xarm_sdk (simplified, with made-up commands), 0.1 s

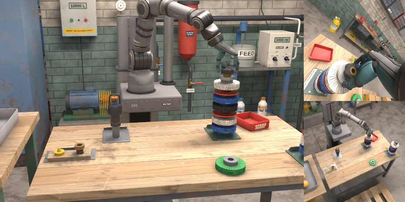R 431 307 278, 1 -2 -100, 35 94 -1, 38, tips 13 5 105, 13 74 106, 5 36 62. Base. Camera 1673 -155 559, -95 12 -30, 13 99 0
arm.set_servo_cartesian([431.3, 307.4, 278.3, -179.3, 0.8, 159.5])
arm.set_gripper_position(399)
arm.move_thumb(12.9, 4.5, 104.8)
arm.move_index(12.7, 73.7, 105.6)
arm.move_middle(5.3, 36.2, 62.1)
base.move(0.0, 0.0, 0.0)

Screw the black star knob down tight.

arm.set_servo_cartesian([430.9, 308.4, 278.8, -179.8, -0.1, 194.5])
arm.set_gripper_position(401)
arm.move_thumb(12.9, 3.5, 104.8)
arm.move_index(12.7, 73.9, 105.6)
arm.move_middle(5.3, 36.2, 62.3)
base.move(-0.1, -0.1, 0.0)
